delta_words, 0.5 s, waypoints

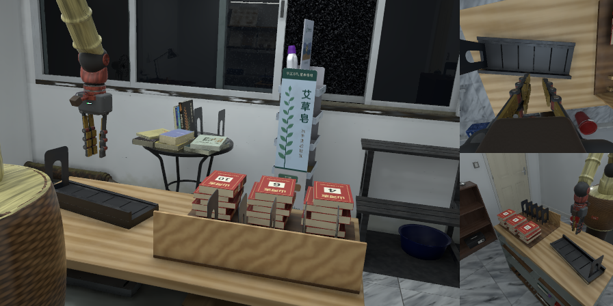R -393 370 1266, -1 100 3, 93 2 -36, 28. Base. Camera 588, 1 27 96, 100 -5 0

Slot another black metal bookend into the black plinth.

R right 165 up 7 near 126 tipnear 1 ccw 5 tipright 1 B500500500
